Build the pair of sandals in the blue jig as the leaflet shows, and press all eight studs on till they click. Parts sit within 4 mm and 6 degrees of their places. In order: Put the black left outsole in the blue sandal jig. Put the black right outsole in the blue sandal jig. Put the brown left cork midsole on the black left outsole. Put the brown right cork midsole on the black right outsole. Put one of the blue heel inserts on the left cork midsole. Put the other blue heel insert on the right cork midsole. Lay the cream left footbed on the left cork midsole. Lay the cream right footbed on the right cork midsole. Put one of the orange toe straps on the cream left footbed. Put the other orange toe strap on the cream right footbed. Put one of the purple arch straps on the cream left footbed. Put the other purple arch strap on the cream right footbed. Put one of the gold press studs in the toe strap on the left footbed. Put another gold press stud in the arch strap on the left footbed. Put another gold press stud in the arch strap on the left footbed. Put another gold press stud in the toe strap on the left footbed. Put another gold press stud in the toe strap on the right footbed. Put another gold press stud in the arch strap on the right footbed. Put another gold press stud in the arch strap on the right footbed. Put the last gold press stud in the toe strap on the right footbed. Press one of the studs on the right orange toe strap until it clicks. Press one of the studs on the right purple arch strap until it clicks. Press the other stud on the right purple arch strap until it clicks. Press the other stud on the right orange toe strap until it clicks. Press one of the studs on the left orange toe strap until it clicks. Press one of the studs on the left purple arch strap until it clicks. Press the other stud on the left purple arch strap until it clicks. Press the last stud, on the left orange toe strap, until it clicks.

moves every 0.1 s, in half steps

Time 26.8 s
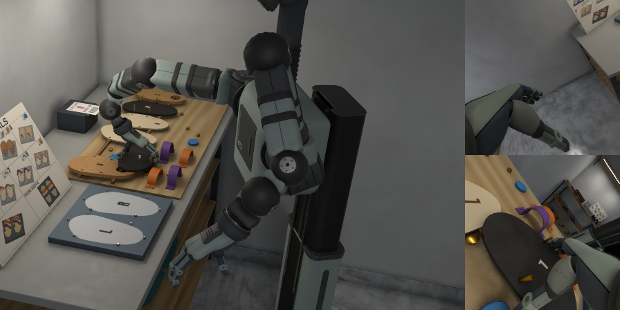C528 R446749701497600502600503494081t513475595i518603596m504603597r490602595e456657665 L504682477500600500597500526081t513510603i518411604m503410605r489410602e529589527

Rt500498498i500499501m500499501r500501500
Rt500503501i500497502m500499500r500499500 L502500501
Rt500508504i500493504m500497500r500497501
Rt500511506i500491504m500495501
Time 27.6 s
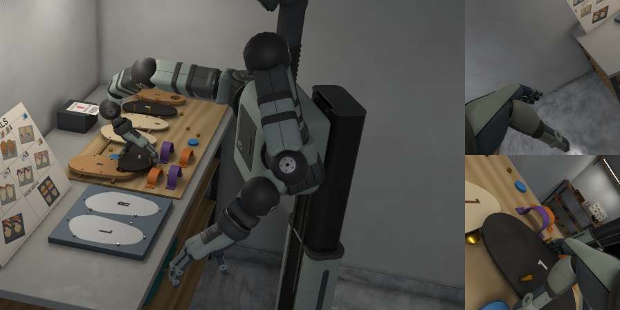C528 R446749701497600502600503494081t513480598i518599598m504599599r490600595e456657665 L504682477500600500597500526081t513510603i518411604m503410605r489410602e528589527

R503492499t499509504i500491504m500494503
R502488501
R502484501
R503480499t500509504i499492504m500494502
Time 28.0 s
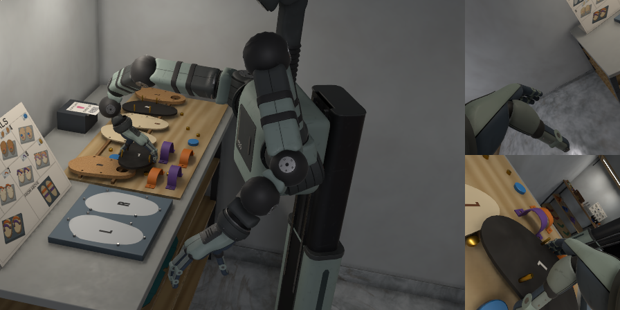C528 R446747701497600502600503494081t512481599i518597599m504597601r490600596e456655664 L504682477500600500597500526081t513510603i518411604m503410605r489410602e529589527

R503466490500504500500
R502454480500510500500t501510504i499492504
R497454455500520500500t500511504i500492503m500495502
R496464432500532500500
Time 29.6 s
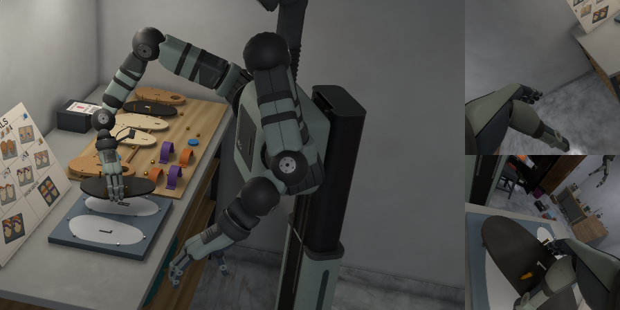C528 R438738631504600502529501404081t513484600i518594601m504593603r490600596e458631653 L504682477500600500597500526081t513510603i518411604m503410605r489410602e529589527

R490512403498550499500
R492516403500548500500
R493522408500546500500
R493528414498542499500
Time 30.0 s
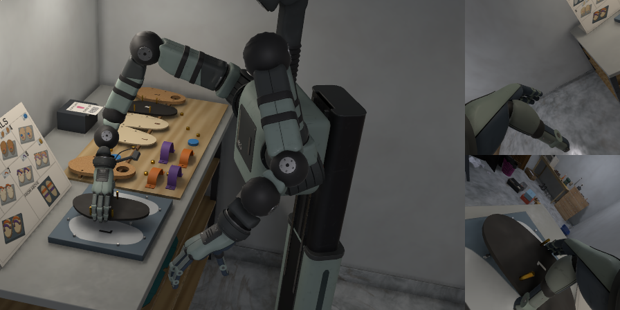C528 R436742610505600501494501400081t513485600i517593601m503593604r490600596e458631645 L504682477500600500597500526081t513510603i518411604m503410605r489410602e529589528

R496534434498534499500
R497534457498522499500
R498522480499512502500
R502506494499504502500
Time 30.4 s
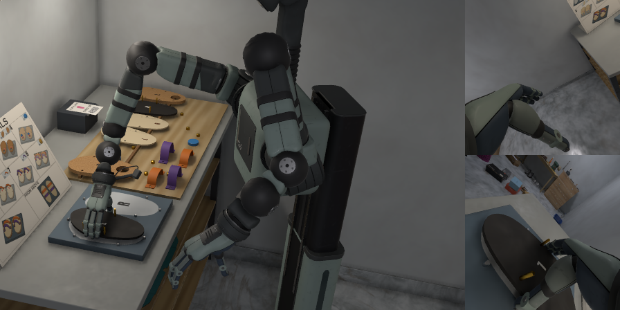C528 R435748602505600499480500402081t513485600i517593601m503593604r490600596e457636640 L504682477500600500597499526081t513510603i518411604m503410605r489410602e529589528

hold
hold
hold
hold
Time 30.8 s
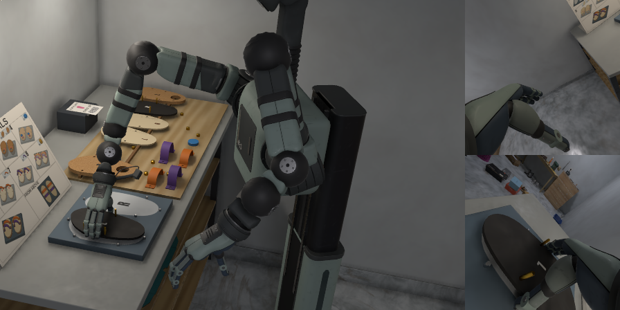C528 R435748602505600499480500402081t513485600i517593601m503593604r490600596e457636640 L504682477500600500597500526081t513510603i518411604m503410605r489410602e529589527

R499498504
hold
R501500504
hold
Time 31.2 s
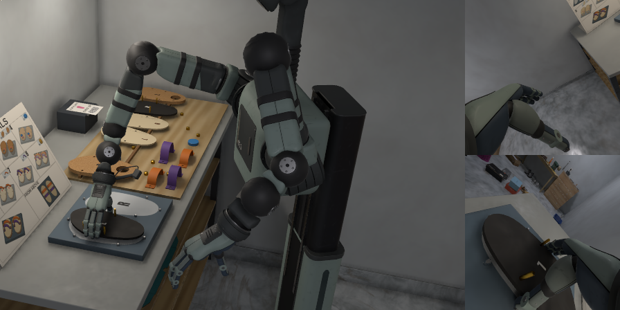C528 R435748602505600499480500402081t513485600i517593601m503593604r490600596e456637641 L504682477500600500597500526081t513510603i518411604m503410605r489410602e529589527

hold
R502496501
R503496499498500499500
R501496498494498500500
R499496496491498501500t499509503m500494501
R499494496491498501500
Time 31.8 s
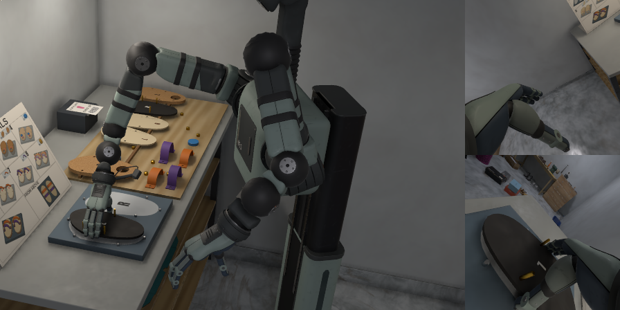C528 R435748602505600496481497402081t513485600i517593601m503593604r490600596e456638642 L504682477500600500597500526081t513510603i518411604m503410605r489410602e529589527

R501498498494500500500
R503506499496500499500
R502508501
hold
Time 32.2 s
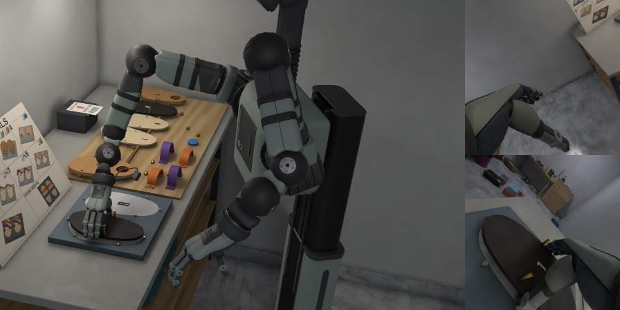C528 R435749601505600493481494402081t512484600i517593602m503592604r490600596e456640643 L504682477500600500597500526081t513510603i518411604m503410605r489410602e529589527

hold
R502498501
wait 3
Rt500507502i500494502m500496501
Rt500502501i500498501m500499500
Rt500499500i500501500m500501500
Rr500501499
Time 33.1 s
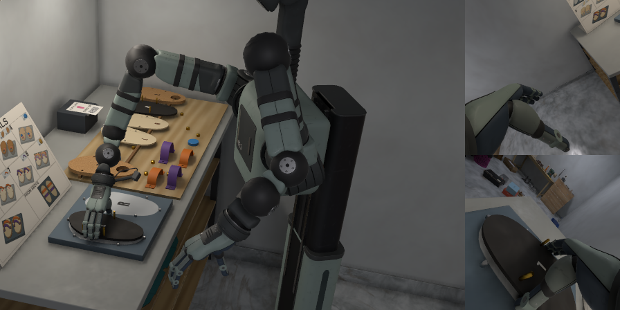C528 R435749601505600493481494402081t513483600i518594601m503594603r490600596e455640643 L504682477500600500597500526081t513510603i518411604m503410605r489410602e529589527

Rt500499499i500500499m500501499r500502499
Rt499499499i500500499r500502498
Rt500498498i500502498m500502498r500504497
Rt501494495i500507495m500507494r500507495
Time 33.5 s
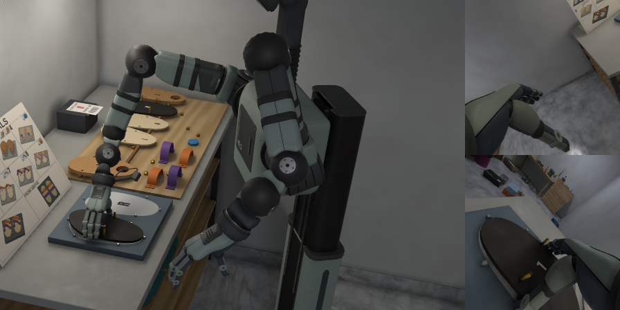C528 R435749601505600493481494402081t512481599i518596600m503596602r490602594e455640643 L504682477500600500597500526081t513510603i518411604m503410605r489410602e529589527

Rt500490492i500512491m500510492r500508494
Rt499494495i500509494m500510493
Rt499497497i500504497m500506496r500504497
Rt500500501m500502499r500501499
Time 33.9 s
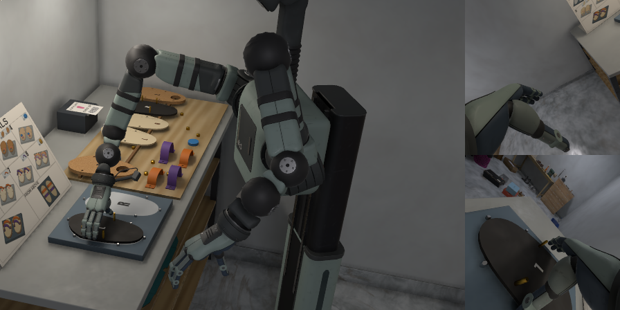C528 R435749601505600493481494402081t512472592i518606593m503606594r489610588e455640643 L504682477500600500597500526081t513510603i518411604m503410605r489410602e529589527

R502496501t500500501i500499501r500500501
R502480501r500498502
R501460503r500497502
R503448503r500497502
